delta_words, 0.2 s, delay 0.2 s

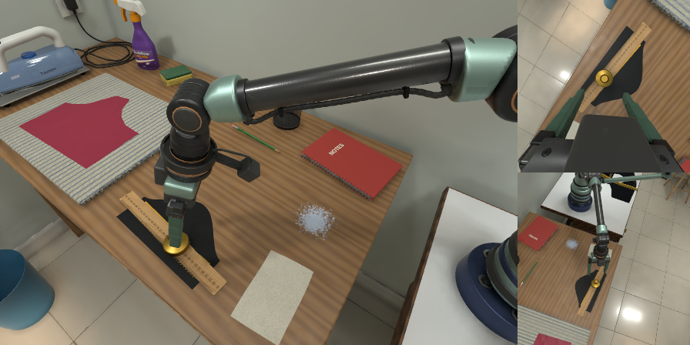R -120 400 263, -22 97 3, 12 0 99, 73. Camera 1304, 1 73 68, 100 -2 0

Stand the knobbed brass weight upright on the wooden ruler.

R right 38 up 42 near 4 tipright 2 open 7
